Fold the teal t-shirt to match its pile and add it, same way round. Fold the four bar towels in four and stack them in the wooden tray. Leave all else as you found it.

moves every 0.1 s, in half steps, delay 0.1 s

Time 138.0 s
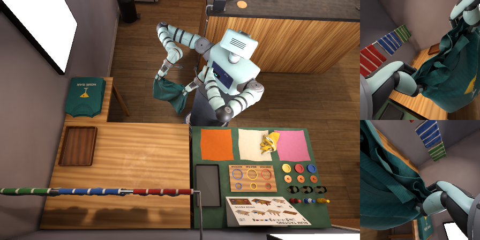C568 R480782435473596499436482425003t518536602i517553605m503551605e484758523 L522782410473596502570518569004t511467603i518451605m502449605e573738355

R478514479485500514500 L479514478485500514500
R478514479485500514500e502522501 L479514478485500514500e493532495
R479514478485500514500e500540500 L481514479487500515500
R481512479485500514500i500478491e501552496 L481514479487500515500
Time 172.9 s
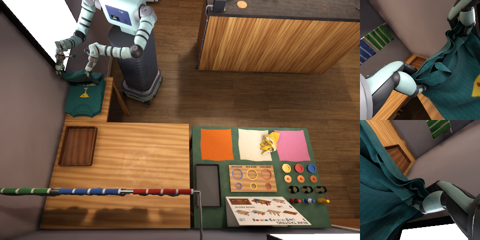C568 R297813462477596488481483403000t523535604i518551606m503545604e313812553 L347814463475596490527517595004t509467603i519452605m502449605e439772485

R501526464 L503526465
R502526467 L503526465
R503526468 L503528468
R502528470 L502530470
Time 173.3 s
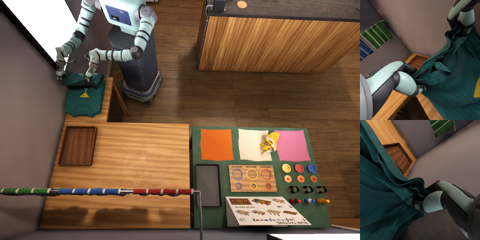C568 R297820454477597488481484403000t523535604i518551606m503545604e314809550 L346820455476596490527517595004t509467603i519452605m502449605e439775485

R501530471 L502530470
R501532471 L501530471e491510506
R501534471 L502534472e488512506
R501532474m501492496 L501534474e487516508
